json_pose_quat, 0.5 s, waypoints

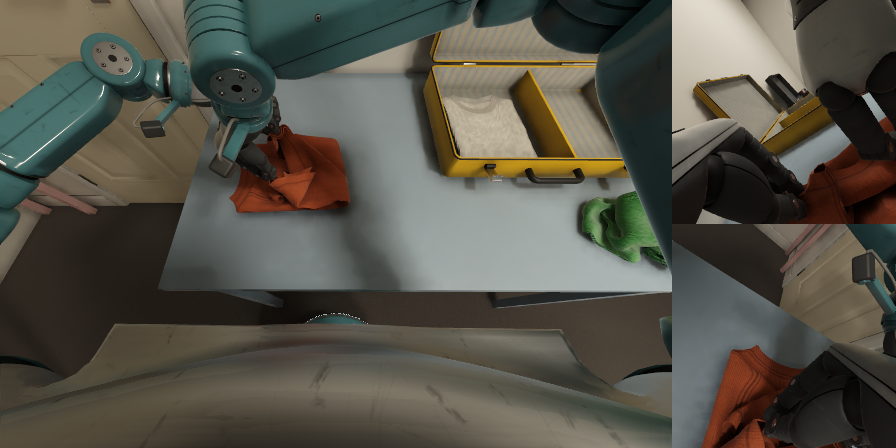R 442 127 79, 1 -31 -95, 44 85 -28, 0, tips 15 42 125, 22 51 126, 4 45 124. L 553 134 80, 2 -48 -88, -29 84 -47, 0, tips 15 -37 126, 22 -51 126, 4 -53 127. Base. Head 1 66. Camera 195 1 409, 41 0 -91, 1 -100 0
{"right": {"position": [0.442, 0.127, 0.079], "rotation": [0.041, 0.223, 0.962, -0.153], "gripper": 0.000, "thumb": [0.015, 0.042, 0.125], "index": [0.022, 0.051, 0.126], "middle": [0.004, 0.045, 0.124]}, "left": {"position": [0.553, 0.134, 0.080], "rotation": [0.026, 0.145, -0.958, 0.248], "gripper": 0.000, "thumb": [0.015, -0.037, 0.126], "index": [0.022, -0.051, 0.126], "middle": [0.004, -0.053, 0.127]}, "base": [0.000, 0.000, 0.000], "head": [0.011, 1.151]}

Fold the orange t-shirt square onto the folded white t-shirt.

{"right": {"position": [0.444, 0.151, 0.061], "rotation": [0.046, 0.217, 0.961, -0.166], "thumb": [0.016, 0.054, 0.120], "index": [0.020, 0.042, 0.122], "middle": [0.005, 0.043, 0.123]}, "left": {"position": [0.552, 0.157, 0.060], "rotation": [0.023, 0.122, -0.954, 0.273], "thumb": [0.017, -0.054, 0.120], "index": [0.021, -0.042, 0.122], "middle": [0.004, -0.047, 0.124]}}
